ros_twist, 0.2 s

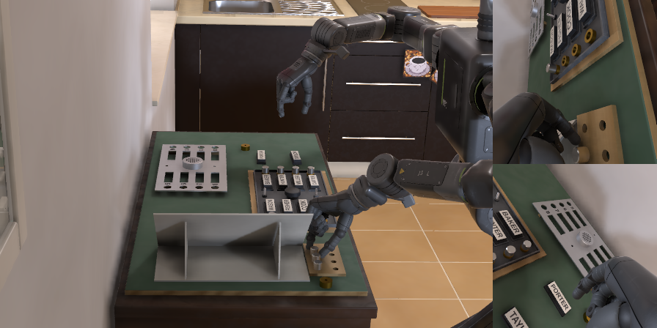R 406 -297 145, 1 0 -100, 90 43 1, 35, tips 15 12 125, 15 81 126, 6 44 74, -10 40 66, -21 39 59. L 399 269 34, 42 27 -87, -54 84 0, 13, tips 15 -27 124, 15 -67 126, 6 -44 75, -10 -40 66, -21 -39 59. Base. Camera 607 1761 804, -4 -93 -37, -100 3 3

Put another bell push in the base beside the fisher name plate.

right_twist: {linear: {x: 0.000, y: 0.000, z: 0.000}, angular: {x: 0.00, y: 0.00, z: 0.00}}
right_gripper: {position: 0.035}
right_thumb: {thumb_x: 0.000, thumb_y: 0.000, thumb_z: 0.000}
right_index: {index_x: 0.000, index_y: 0.000, index_z: 0.000}
right_middle: {middle_x: 0.000, middle_y: 0.000, middle_z: 0.000}
right_ring: {ring_x: 0.000, ring_y: 0.000, ring_z: 0.000}
right_little: {little_x: 0.000, little_y: 0.000, little_z: 0.000}
left_twist: {linear: {x: 0.000, y: 0.000, z: 0.000}, angular: {x: 0.00, y: 0.00, z: 0.00}}
left_gripper: {position: 0.008}
left_thumb: {thumb_x: 0.000, thumb_y: -0.024, thumb_z: 0.003}
left_index: {index_x: 0.009, index_y: 0.028, index_z: 0.001}
left_middle: {middle_x: 0.000, middle_y: 0.000, middle_z: 0.000}
left_ring: {ring_x: 0.000, ring_y: 0.000, ring_z: 0.000}
left_little: {little_x: 0.000, little_y: 0.000, little_z: 0.000}
cmd_vel: {linear: {x: 0.000, y: 0.000}, angular: {z: 0.00}}
